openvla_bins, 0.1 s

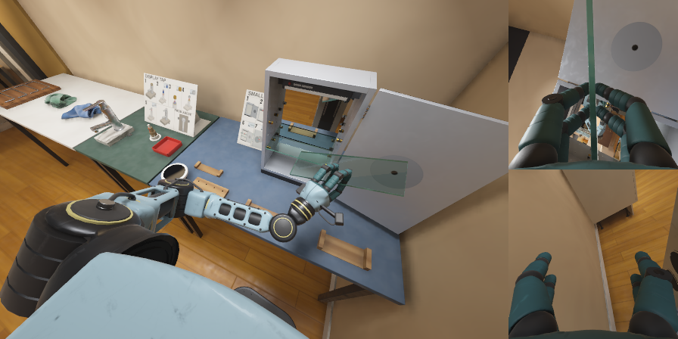R 144 796 454, -25 93 -27, -77 -3 63, 112, tips 19 -66 131, 19 66 131, -19 66 131, -19 -66 131. L 236 6 462, 75 -65 16, 37 60 71, 0, tips 19 8 129, 19 -7 131, -19 -6 130, -19 10 128. Base. Camera 1479, 0 -65 -76

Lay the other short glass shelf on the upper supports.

128 128 128 128 128 128 255 128 128 128 128 128 128 128 128 128 128 128 128 116 114 135 124 125 130 0 128 128 128 128 128 128 128 128 128 128 128 128 128 128 128
